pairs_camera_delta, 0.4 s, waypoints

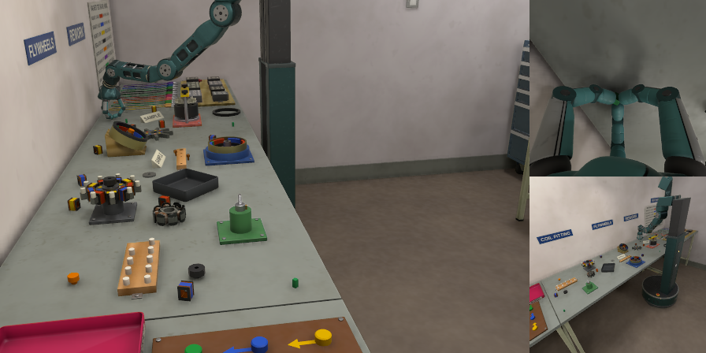R -702 -266 2339, 2 94 34, 77 21 -61, 6, tips 0 -12 135, 9 5 135, -10 6 135. Base. Camera 1321, -2 -94 -34

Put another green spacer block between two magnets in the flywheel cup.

position x=-1 y=-23 z=-8 grip=-6 thumb thumb_x=+0 thumb_y=+7 thumb_z=-5 index index_x=-11 index_y=-7 index_z=-9 middle middle_x=+12 middle_y=-8 middle_z=-10 | base forward=+0 left=+0 turn_left=+0.0
